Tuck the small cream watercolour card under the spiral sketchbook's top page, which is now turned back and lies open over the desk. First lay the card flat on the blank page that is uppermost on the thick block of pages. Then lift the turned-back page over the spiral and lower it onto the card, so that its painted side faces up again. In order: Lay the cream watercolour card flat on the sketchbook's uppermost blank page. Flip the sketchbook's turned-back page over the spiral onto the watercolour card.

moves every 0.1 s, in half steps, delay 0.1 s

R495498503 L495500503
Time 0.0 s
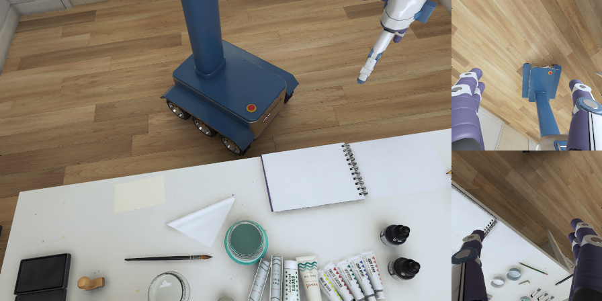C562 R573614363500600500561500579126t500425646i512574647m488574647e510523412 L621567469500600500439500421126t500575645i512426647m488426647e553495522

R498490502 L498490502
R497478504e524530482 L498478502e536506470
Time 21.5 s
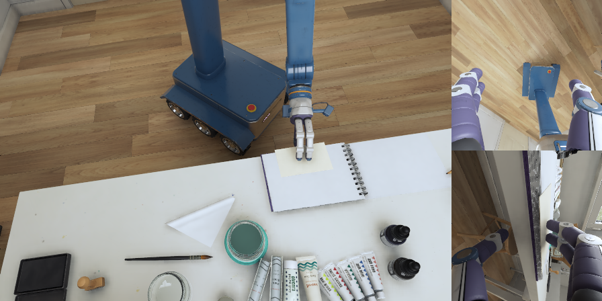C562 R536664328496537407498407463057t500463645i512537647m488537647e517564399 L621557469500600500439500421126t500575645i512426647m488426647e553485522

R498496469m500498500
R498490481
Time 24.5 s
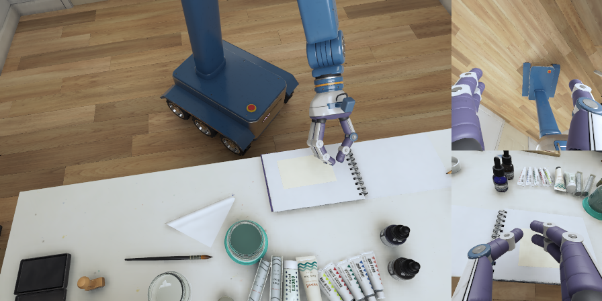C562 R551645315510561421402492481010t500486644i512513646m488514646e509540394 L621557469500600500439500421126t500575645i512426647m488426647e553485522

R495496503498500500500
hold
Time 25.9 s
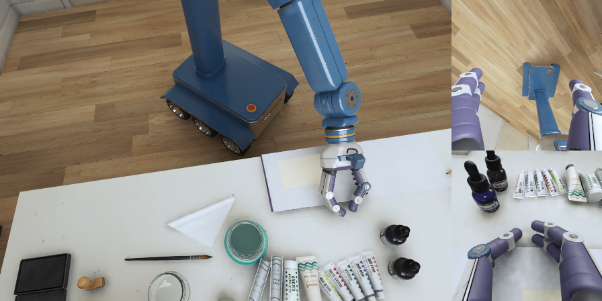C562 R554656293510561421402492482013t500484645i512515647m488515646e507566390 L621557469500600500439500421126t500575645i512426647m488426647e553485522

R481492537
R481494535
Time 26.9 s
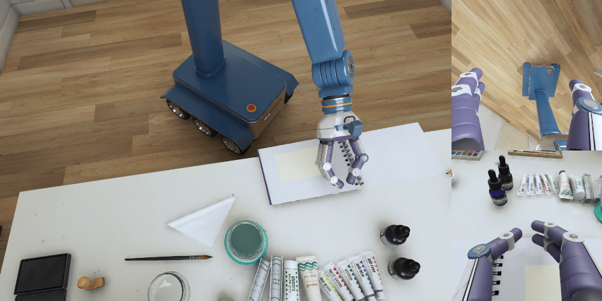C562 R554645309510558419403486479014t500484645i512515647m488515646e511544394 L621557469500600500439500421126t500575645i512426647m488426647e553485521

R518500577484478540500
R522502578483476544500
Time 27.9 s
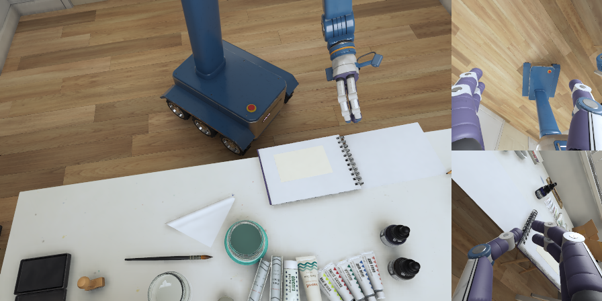C562 R568647350512538408461417460014t500484645i512515647m488515646e532550423 L621557469500600500439500421126t500575645i512426647m488426647e553485521

R529538528486476540500
R528548512486476540500
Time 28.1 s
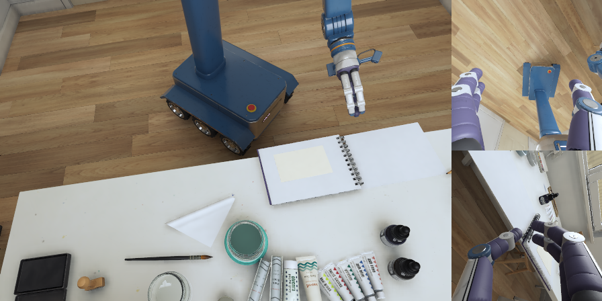C562 R572651354514535407478410463014t500484645i512515647m488515646e533556425 L621557469500600500439500421126t500575645i512426647m488426647e553485522

R527550497485478536500
R520536481489484524500
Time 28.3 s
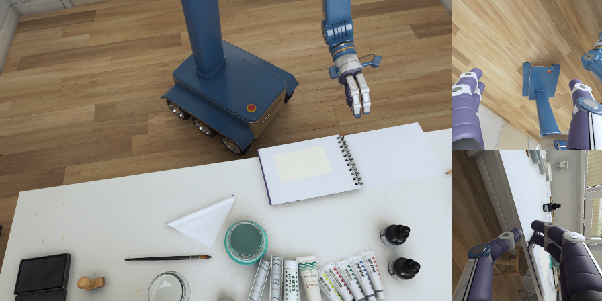C562 R575657354517532407495406467014t500484645i512515647m488515646e532564424 L621557469500600500439500421126t500575645i512426647m488426647e553485522

R512518472495490513500
R504504478499496506500
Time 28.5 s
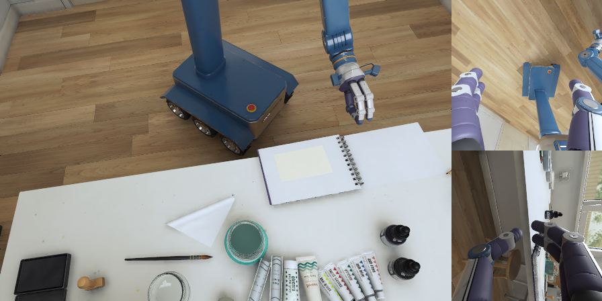C562 R578660352519530407504405470014t500484645i512515647m488515646e531569421 L621557469500600500439500421126t500575645i512426647m488426647e553485522

hold
hold
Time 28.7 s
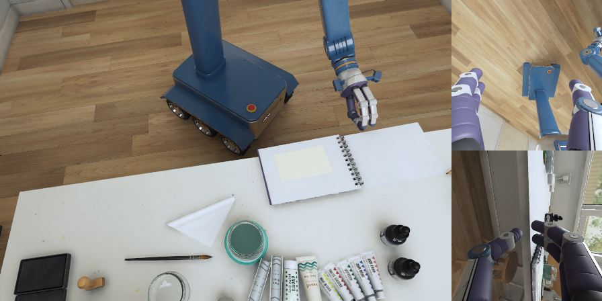C562 R579661350519530407507405470014t500484645i512515647m488515646e531570421 L621557469500600500439500421126t500575645i512426647m488426647e553485522

hold
hold
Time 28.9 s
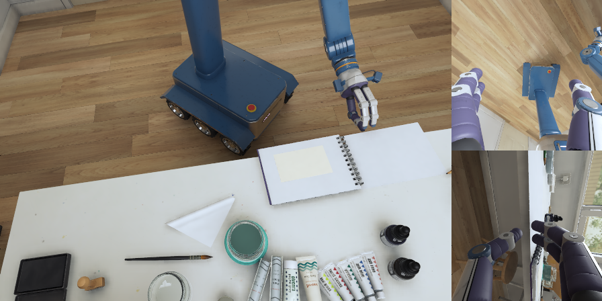C562 R579661350519530407506405470014t500484645i512515647m488515646e531570421 L621557469500600500439500421126t500575645i512426647m488426647e553485522

hold
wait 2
R499496494500502500500
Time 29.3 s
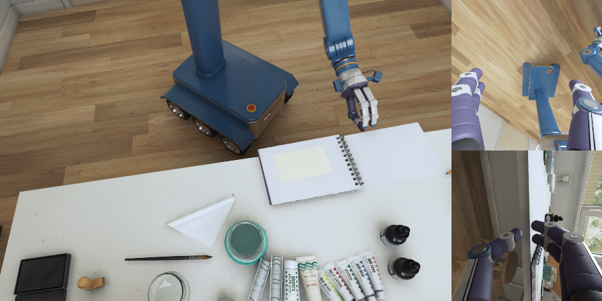C562 R579661350519530407506405470014t500484645i512515647m488515646e531570421 L621557469500600500439500421126t500575645i512426647m488426647e553485522

R499496484
R498496481500504500500
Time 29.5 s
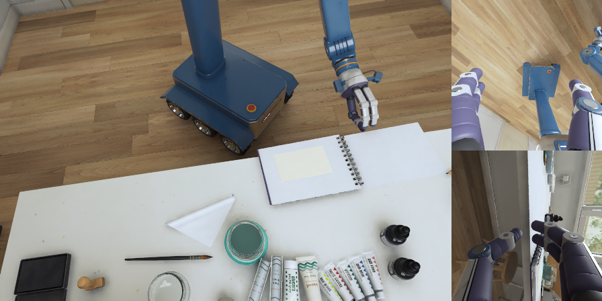C562 R579661349519530407506405470014t500484645i512515647m488515646e530570421 L621557469500600500439500421126t500575645i512426647m488426647e553485522

R500494482500504500500
R500494482500504498500
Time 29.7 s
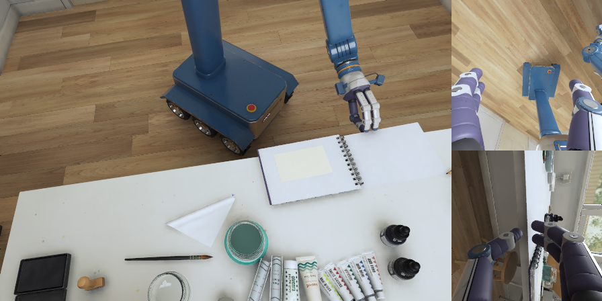C562 R579661346517530406506405470014t500484645i512515647m488515646e529572419 L621557469500600500439500421126t500575645i512426647m488426647e553485522

R497492483500504498500
R496488491501504496500
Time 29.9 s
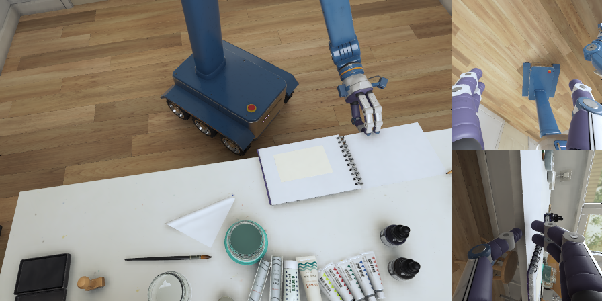C562 R580661343516530406505405470014t500484645i512515647m488515646e529573418 L621557469500600500439500421126t500575645i512426647m488426647e553485522

R494482499502504492500
R493478503502502490500
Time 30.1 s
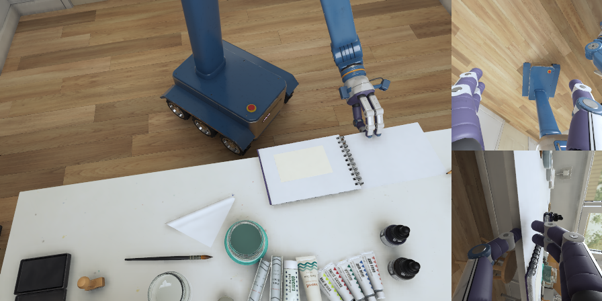C562 R580659342515530406503405470014t500484645i512515647m488515646e529571418 L621557469500600500439500421126t500575645i512426647m488426647e553485522

R493476503502504488500
R491476502504506480500
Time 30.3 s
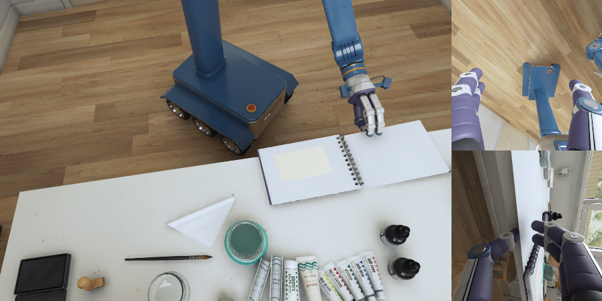C562 R580657342516531406499405469014t500484645i512515647m488515646e529569418 L621557469500600500439500421126t500575645i512426647m488426647e553485522

R492472500505508473500
R490472500504510470500
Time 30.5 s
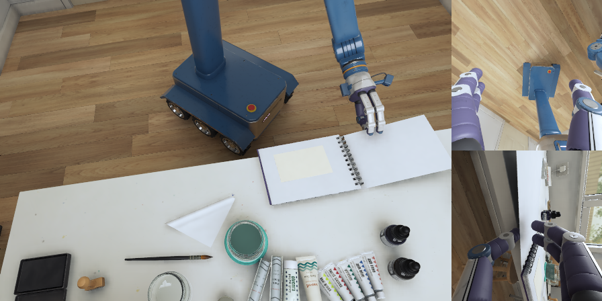C562 R579655342516531406490406467014t500484645i512515647m488515646e530565418 L621557469500600500439500421126t500575645i512426647m488426647e553485522

R489472502503510472500
R491482502503506484500
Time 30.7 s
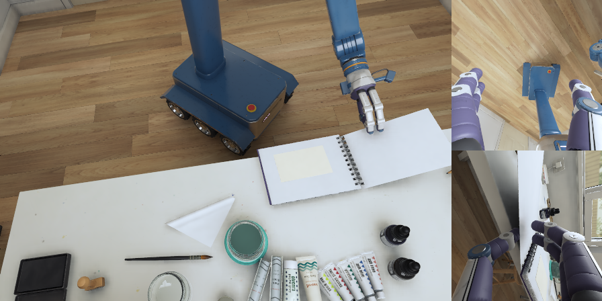C562 R579653341516531406480408467014t500484645i512515647m488515646e530564418 L621557469500600500439500421126t500575645i512426647m488426647e553485522

hold
R495496503
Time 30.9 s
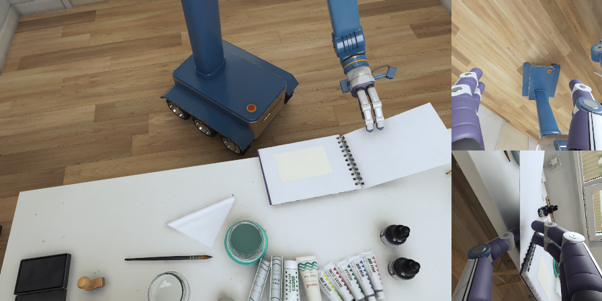C562 R578651341516531406473410466014t500484645i512515647m488515646e530562418 L621557469500600500439500421126t500575645i512426647m488426647e553485521

hold
R495494503501502496500
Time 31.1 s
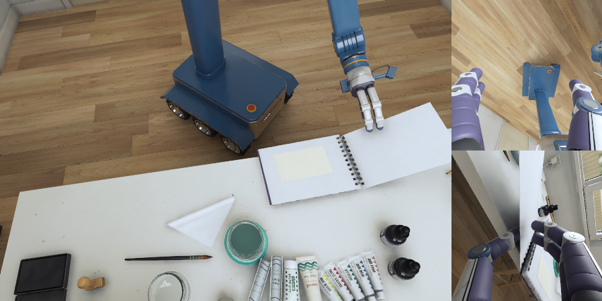C562 R579651341516531406473410466014t500484645i512515647m488515646e530562418 L621557469500600500439500421126t500575645i512426647m488426647e553485522

R495484505504508478500
R495472507506512460500
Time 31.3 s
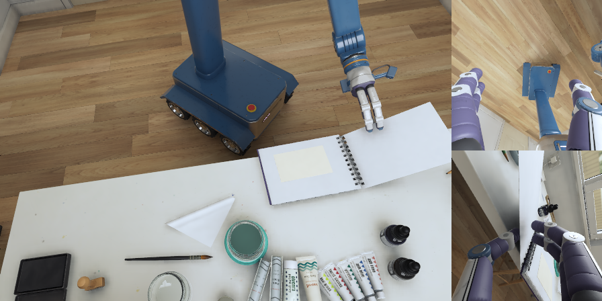C562 R578650342515531406466413465014t500484645i512515647m488515646e530560418 L621557469500600500439500421126t500575645i512426647m488426647e553485522

R489464504509516453500
R486458497510518451500
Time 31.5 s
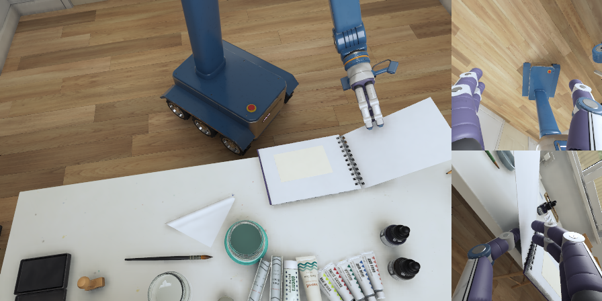C562 R578646342516531406448422465014t500484645i512515647m488515646e530556418 L621557469500600500439500421126t500575645i512426647m488426647e553485522

R480458496512516451500
R476458497512516449500
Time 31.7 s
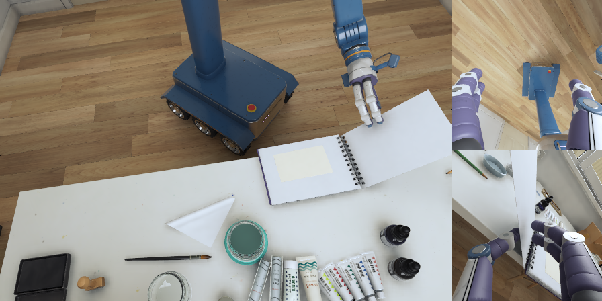C562 R576642341516532407433434466014t500484645i512515647m488515646e530550418 L621557469500600500439500421126t500575645i512426647m488426647e553485521

R472460497512518451500
R466462497512520451500
